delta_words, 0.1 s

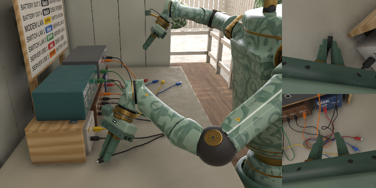R 16 279 1258, -59 80 -1, -1 1 100, 30. L -116 470 652, -44 83 -36, -62 1 78, 11. Base. Camera 1324, -1 39 92, 100 2 0

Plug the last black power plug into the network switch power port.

R right 0 L right 4 up 45 away 16 cw 5 close 11 B500500500
